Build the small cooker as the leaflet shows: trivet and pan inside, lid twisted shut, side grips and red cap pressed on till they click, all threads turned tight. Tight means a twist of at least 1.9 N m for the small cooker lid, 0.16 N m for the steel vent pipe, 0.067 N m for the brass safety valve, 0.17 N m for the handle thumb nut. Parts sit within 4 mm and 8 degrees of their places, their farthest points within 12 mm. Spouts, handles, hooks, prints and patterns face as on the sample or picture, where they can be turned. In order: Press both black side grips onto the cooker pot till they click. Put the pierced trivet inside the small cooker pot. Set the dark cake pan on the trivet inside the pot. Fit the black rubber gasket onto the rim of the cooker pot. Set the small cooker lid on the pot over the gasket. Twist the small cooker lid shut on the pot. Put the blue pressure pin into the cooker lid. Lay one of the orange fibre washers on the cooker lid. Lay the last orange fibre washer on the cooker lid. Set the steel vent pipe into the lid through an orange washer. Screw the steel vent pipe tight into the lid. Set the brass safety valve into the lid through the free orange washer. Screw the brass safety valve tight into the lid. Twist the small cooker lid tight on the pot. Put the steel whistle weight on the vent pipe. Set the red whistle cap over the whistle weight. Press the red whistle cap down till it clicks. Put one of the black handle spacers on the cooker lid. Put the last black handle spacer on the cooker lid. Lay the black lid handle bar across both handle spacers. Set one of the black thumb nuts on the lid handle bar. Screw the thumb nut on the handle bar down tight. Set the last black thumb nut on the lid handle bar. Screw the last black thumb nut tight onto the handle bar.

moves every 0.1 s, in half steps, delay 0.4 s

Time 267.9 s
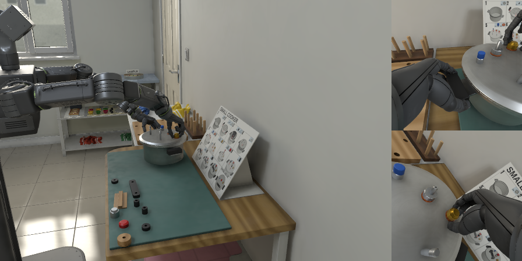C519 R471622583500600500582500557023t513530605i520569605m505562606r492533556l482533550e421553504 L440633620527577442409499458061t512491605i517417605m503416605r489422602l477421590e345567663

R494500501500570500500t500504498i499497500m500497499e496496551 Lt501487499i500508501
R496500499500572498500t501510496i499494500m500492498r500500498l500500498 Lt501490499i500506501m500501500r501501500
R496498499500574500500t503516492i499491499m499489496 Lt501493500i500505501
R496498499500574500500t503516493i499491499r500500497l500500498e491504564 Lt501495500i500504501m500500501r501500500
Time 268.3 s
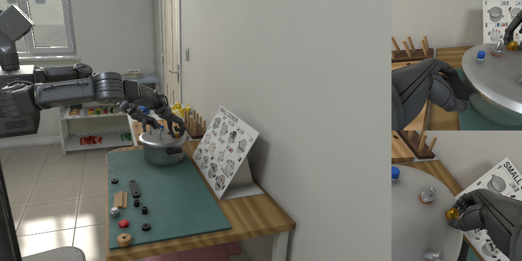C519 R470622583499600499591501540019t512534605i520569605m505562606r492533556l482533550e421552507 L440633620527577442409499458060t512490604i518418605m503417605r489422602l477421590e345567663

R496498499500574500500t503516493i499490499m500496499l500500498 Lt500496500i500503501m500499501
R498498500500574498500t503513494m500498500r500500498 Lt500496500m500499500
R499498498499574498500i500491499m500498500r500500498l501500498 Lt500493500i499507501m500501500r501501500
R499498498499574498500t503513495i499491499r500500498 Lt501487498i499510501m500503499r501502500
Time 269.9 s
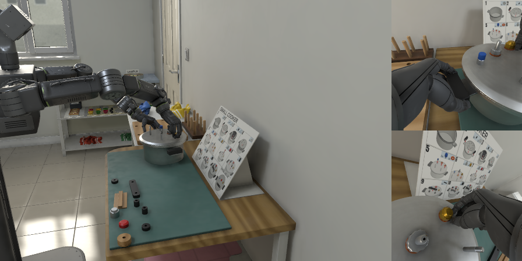C519 R470622583499600500580501440001t512537605i520555605m505547606r492533556l482532550e416555533 L440633620527577442409499458061t513491605i517417605m503416606r489422602l477421590e345567663

Lt500484498i500509501m500503500
Ri500503500 Lt500488499i499507501m500501500r501501500
Lt500492499i499505501
Lt500494499i500504501m500499500r501500500
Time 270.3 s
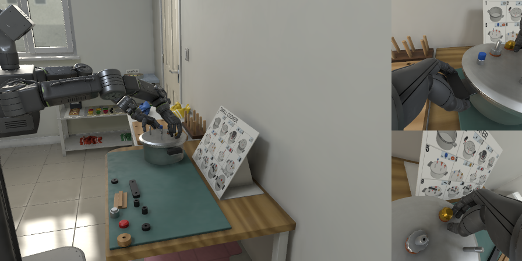C519 R470622583499600500580501440030t512518605i520562605m505561605r492533556l482532550e416555533 L440633620527577442409499458059t513489605i518418605m503417605r490422602l477421590e345567663

Lt500495500i500503501
Lt499496500
hold
Lt500492499i500506501m500501500
Lt500487498i500509501m500502500r501501500
Lt500483498i500511501m500503500r501502500
Lt500485498i500509501
R500496498500480500500t500497500i500503500m500503500 Lt500490499i500506501m500501500r500501500
R502490499500436500500e514470450 Lt500492499i500504501m500499500
R505486497500396500500i500502500e520458412 Lt499494500
R503488495500370500500e523462394 Lt499495500i500503501r501500500
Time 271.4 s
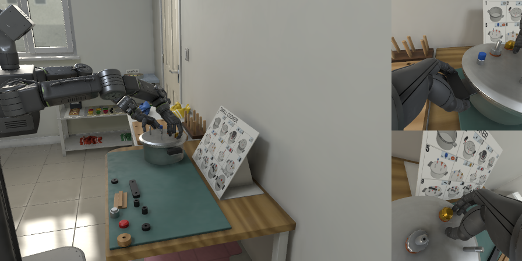C519 R470622583499600500580501440034t512516605i520563606m505563605r492533556l482532550e416555533 L440633620527577442409499458059t513490604i518418605m503417605r490422602l477421590e345567663

R505492495502360500500e521486390 Lt499496500
R506492499502358500500e517506399 Lt500495500i499505501
R506492499502360500500e514524415 Lt500491499i499507501m500501500r501501500
R500494498502368499500e512542431 Lt500486498i500510501m500502500r501502500
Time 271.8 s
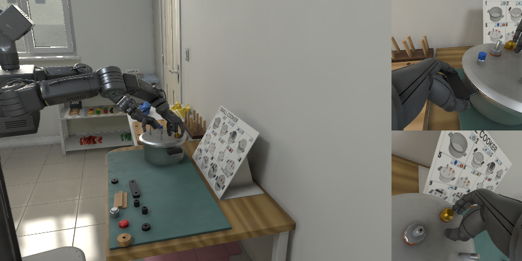C519 R471621583499600499599501483040t512513605i520566606m505566605r492533556l482532550e418549522 L440633620527577441409499458061t512491605i518417605m503416605r489422602l477421590e345567663

R496498499504372499500t501502500m500499500 Lt501482497i500511501m500503500
R490504500504374499500t501507499i500496499m500496499r500500499l500501499 Lt500484498i500509501
R488510499504372499500t501513498i499491499m500494498r500500497l501500498 Lt500489499i500506501m500501500r501501500
R495510497502376500500t501517497i499489499m500491498l501500498 Lt500492499i500505501
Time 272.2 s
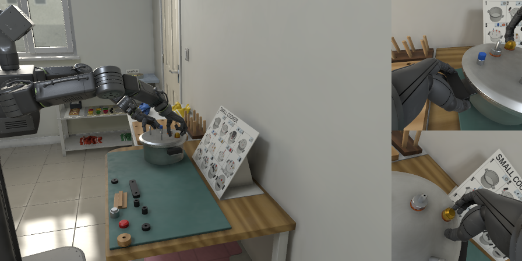C519 R472620583498600498586503552040t512513605i520567606m505566605r492533556l482532550e421551506 L440633620527577442409499458060t512490605i517418606m503417605r489422602l477421590e345567663

R499508496504384501500t501514497i499491499m500491498r500500497l501500498 Lt500494499i500504500m500499500
R499504496504418501500t501512497i499491499m500490498l501500498 Lt500495499i500503500r501501500
Rt500510497i499491498m500491498r500500498l500500498 Lt500496500
R493502496502482500500i500490498r500500498l500500498 Lt500497500i500502501
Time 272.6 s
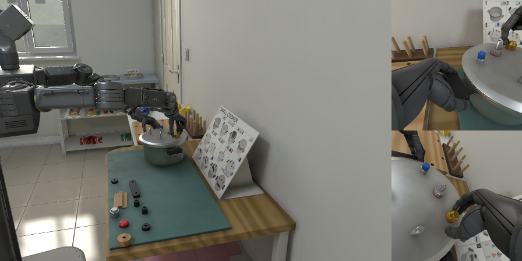C519 R472621583500600497530503596028t513522603i520563605m505563604r492533554l482533549e422564505 L440633620527577442409499458060t512490605i518418605m503417605r490422602l477421590e345567663

Rt497511496r500500498l500500498 Lm500499500
R495502497i500492498r500500498 Lt500497500r500500501
Rr500501498l500501498 Lt501494500i499505501m500501500r500501500
Lt501491500i499507501
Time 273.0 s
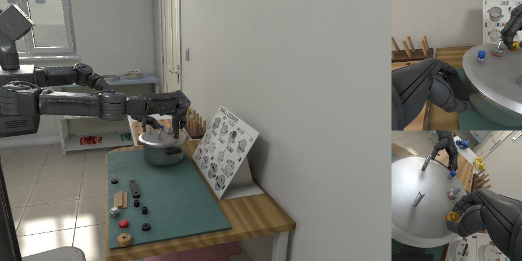C519 R472622583500600499486501599017t516528603i519559605m505558604r492533551l483533546e421570514 L441633620526577441409499458061t512491604i518418605m503416605r490422602l477421590e345567663

Lt501490499i499508501m500502500r500501500
Rt497511496r499501499l500501499 Lr500502500
R495502497498506500500 Lt501492499i500505501
R492502498498534500500 Lt501493500
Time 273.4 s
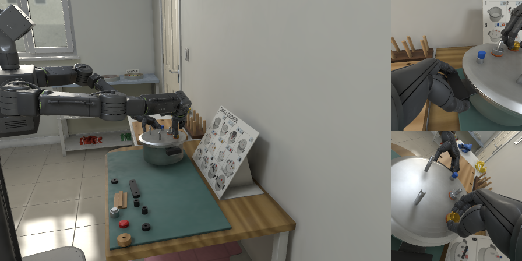C519 R472622583500600500484500599017t515528603i520558605m505558604r492534549l482534544e421570514 L440633620527577442409499458061t512490604i517417605m503416605r489422602l477421590e345567663

R492502500498566500500 Lt500494500i500504501m500500501r501500500
R492500498500588500500t497512496i499493499r500501499l500501500 Lt500496500i500503501m500499500
R497500497502598499500
R501500496502602499500e500440471 Lt500494500i499507501m500501500r501501500
R505500497502602499500t504512496i499496499m500491498 Lt501489499i499510501m500503500r501502500
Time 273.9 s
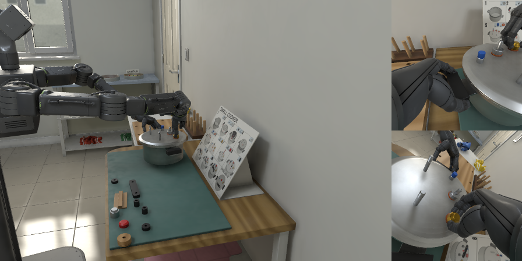C519 R472622583500600498500502600017t513528603i520557604m505558604r491535548l482535543e421569509 L440633620527577441409499458061t513490605i518417605m503416605r489422602l477421590e345567663

R505500495502604499500e497434522 Lt501488498i499510501
R505498497502600499500t507512496i498494498r500501500 Lr500502500
R500498498502580499500t506512497i498491498 Lt500490499i500506501m500501500
R498498500502560499500t507514496i498490498m499494499 Lt500492500i500505501r501500500
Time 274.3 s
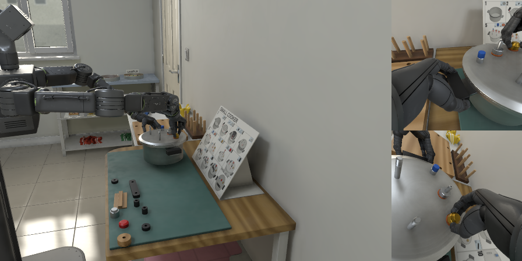C519 R471622583499600498554502584017t508528602i521557605m505559605r491536547l482535543e422560502 L440633620527577441409499458060t513490605i518417605m503416605r490422602l477421590e345567663

R496498499500544498500m500497499 Lt500494500i500504501m500499500
R494500501500536498500t507515495i498488497m500498500e498492528 Lt501496500i500503501
R494500501499534498500t507514495i498486496
R493500503500536500500 Li500505501
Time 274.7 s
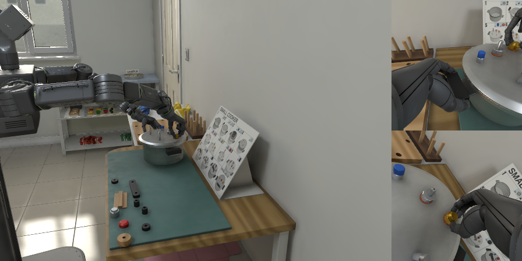C519 R472622583499600499586501551014t509529602i521558605m505553603r492536547l482535543e421553506 L440633620527577442409499458060t512490604i517418605m503417605r489422602l477421590e345567663

R493500503500556500500t508513495 Lt501492499i500508501m500501500r501501500
R491500502500576500500 Lt501489499i499509501m500502500r501502500
R491500502500592500500t510512496i497488497m500496499e488508579
R491500504500596500500t508508497i498491498m500497499e484514589 Lt501490499i500506501
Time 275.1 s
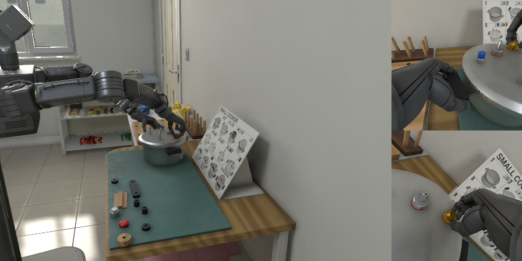C519 R472622582500600500595500531010t509532602i520558605m505551603r492536547l482535543e421552510 L440633620527577442409499458061t512490604i517417605m503416605r489422602l477421590e345567663

R491500504498580500500t499499500i500499500m499500500e483518582 Lt501492499i500505501r500501500
R494498501498558500500t493492502i502507501m500503500e486516562 Lt501494500i500504501m500500501
R496500499498542500500t494488503i502510501m500507501r500499501l500499501 Lt500496500i500503501m500499500
R499500498500536500500t498484503i501511501m501511502r500500503l500500502 Lr501500500
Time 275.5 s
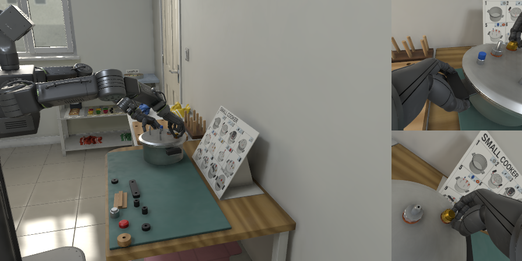C519 R472622582499600501599501488000t514538600i519553605m505548603r492536547l482535543e419552520 L440633620527577442409499458060t512490604i517418605m503417605r490422602l477421590e345567663

R499500498500534500500t502485503m500511502r500498504l500498504e486514542 Lt500495500i500506501
R499500498500532500500t503489502i499503500m500508501r500499503l500499502 Lt500490499i499508501m500502500
R499496498t502494501r500498503l501498504e488504532 Lt501487498i499509501m500503500r501501500
R499494498500502500500i500498500m500501500r500498503e494494515 Lt501486498
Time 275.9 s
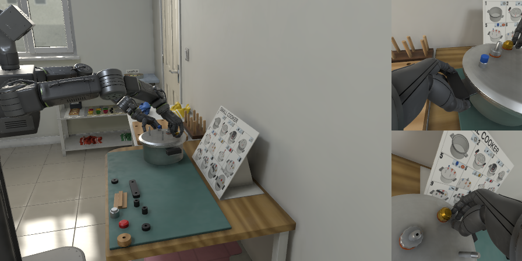C519 R471622583500600500589500454013t509530602i520559605m505553603r492536548l482535543e417554529 L440633620527577442409500458061t513490605i518417605m503416605r489422602l477421590e345567663

R497490497500456500500t501495500i500502500m500503500r500499503l501499503e509470471 Lt500489499i500507501
R492488498500410500500e520456424 Lt500492500i500505501m500500501
R495490497500378500500e528474387 Lt500494500i500504501
R499492496501362502500t500499500m500501500r500501501e527492377 Lt500495500
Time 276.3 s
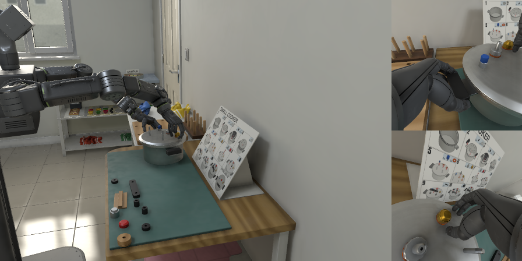C519 R472622583500600500581501441033t512517605i520563605m505563605r492533553l482533548e415555533 L440633620527577442409499458059t513490604i517418605m503417605r490422602l477421590e345567663

R505492497501358502500e522512388 Lt500496500i499503501m500500499
R506492499502360500500e514518407 Lt500493499i499507501m500501499r500501500
R502494499502364499500 Lt501487498i499510501m500502500
R498496500504368499500t500503500m500498500 Lt501483497i500511501m500503500
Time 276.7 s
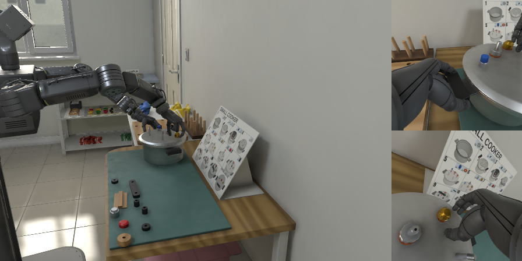C519 R471621583499600499600501496040t513513605i520566605m505565605r492533555l482532550e419549518 L440633620527577442409499458061t513490605i518417605m503416606r490422602l477421590e345567663

R492502500504370499500t500505500i501496500m500499500 Lt501486498i500508501
R485506503504370499500t501511498i501490499m500496499r500500498l500501499 Lt501490499i500505501m500501500
R489508502504374499500t501515497i501488499m500494499l500500498 Lt503493500i500504501m500499500r501500500
R494510499504378501500t501516496i501486499m500492498r500500497 Lt505494500i499503500
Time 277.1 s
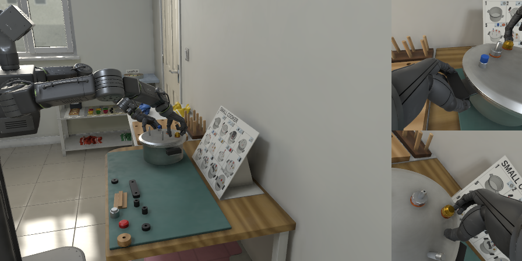C519 R472620583498600497573503569042t513513605i518571605m505565605r492534555l482532550e421553504 L441633620527577442409499458059t512490604i517418605m503417605r489422602l477421590e345567663

R496508499504406501500t501513497i501489499m500492499l501500498 Lt505495500i499502500
R494506499503444503500t500509498i501492499m500493499r500500498l501501498 Lt505495500
Rt500507498i501494499m500494499r500500498l501500498 Lr499500500
Rt500506498i500495499m500494499r500500498l500500498
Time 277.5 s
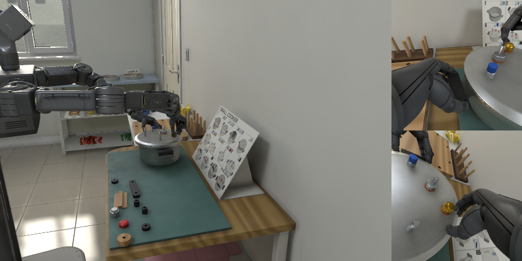C519 R472621583501600497510503600018t514529602i518560604m505559604r492534553l482533548e422567507 L440633619526577442409499458061t510491604i518419606m503416605r490422602l477421590e345567663

R495500497500498500500t500505499i500495499m500495499r500500498l500500498 Lt504494500
Rt500504499i500496499m500496499r500500498l500500498 Lt504493500
R497498497i500496500m500497500r500501498l500501498
Rt500502500r500501498
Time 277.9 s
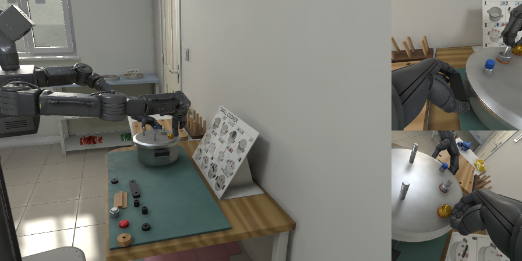C519 R472622583500600499485501599001t514538600i519551603m505551602r492534551l483533546e421570514 L440633620526577441409500458062t511492604i518418605m503416605r490422602l477421590e345567663

Rt499495503i500500501m500502502r500501498l500501498
Rt499492504i500502501m500503502r499501499l500501499
Rt499493504i500500501m500501502r500499508l500499507
Ri501500501r500499506l500498506
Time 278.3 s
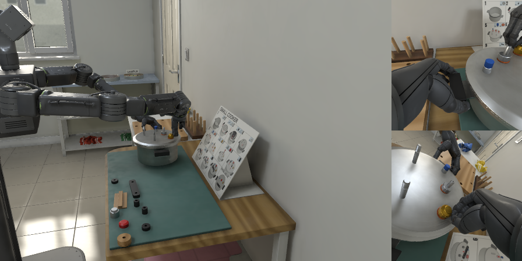C519 R472622583500600499485501599000t514540600i519548604m505547602r492535548l482534543e421570514 L440633620527577442409500458062t511492604i518418605m503416605r489422602l477421590e345567663

Rt500488501i501508501m500508501l500499504
Rt500484500i501516500m500514500r500500502l500500501
Rt500481500i501523499m500518500l500500502
Rt500486500i499514499
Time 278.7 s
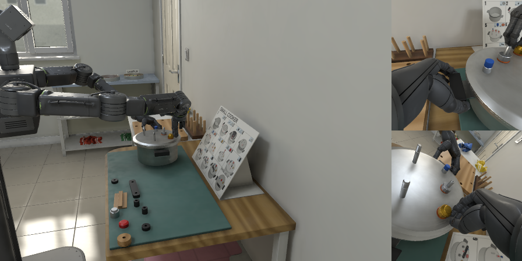C519 R472622583500600499485501599003t513533604i519549605m505549605r492534552l482533546e421570514 L440633620527577442409500458062t511492604i518418605m503416605r489422602l477421590e345567663

Ri499505500r500500501
Ri499499500
Rm500501500
Ri500499500
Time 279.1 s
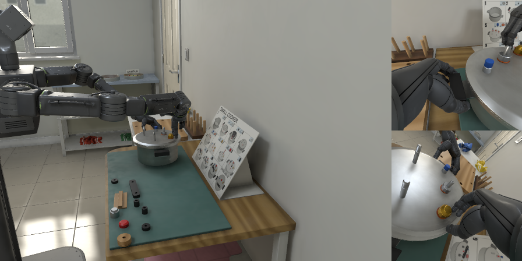C519 R472622583500600499485501599038t513516604i521568605m505565605r492534555l482533549e421570514 L440633620527577442409500458062t511492604i518418605m503416605r489422602l477421590e345567663

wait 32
R496498499500502500500t500501500i500499500
R490498498500510500500t500502500m500499500
R482500498500520500500t500508499i500496500m500496499r500500499l500500499e503490462
R476500497500530500500t500502500i500498500m500498500r499500500l501500500e506486448
R472500498502532500500t500504500i500497500m500498500e504484448
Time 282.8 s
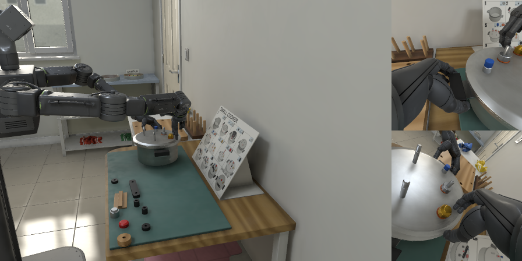C519 R472622583500600499485501599046t513510604i520569605m505569605r492534555l482533550e421570514 L440633620527577442409500458062t511492604i518418605m503416605r489422602l477421590e345567663

R472500498502532500500t501512498i500493499m500494499r500500498l500501499e502482455
R474498498502528500500t500499500i500499500m500499500r500500501l500501500e500486463
R482498500502520500500r500500501l500500501e501490480
hold
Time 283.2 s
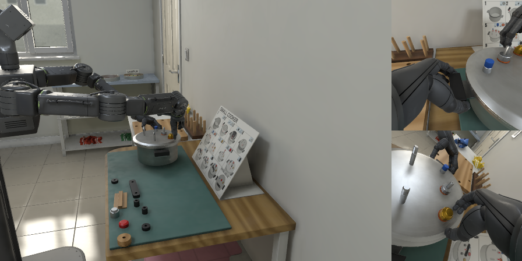C519 R469622583500600499497501600039t513514604i520566605m505566605r491534555l482533550e422568506 L440633620527577442409500458062t511492604i517418605m503416605r489422602l477421590e345567663

hold
Rt500503500i500498500m500498500
Rt500505500i500496500m500496500
Ri500496500m500496500
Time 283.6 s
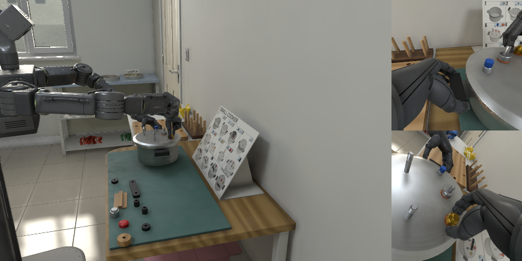C519 R466622583500600500512500599037t513515604i520564605m505565605r491534556l482533550e422566501 L440633620527577442409500458062t511492604i517418605m503416605r489422602l477421590e345567663

Rt500504500i500496500m500496500
Rt500504500i500496500m500496500
Ri500496500m500496500
Rt500503500i500496500m500496500
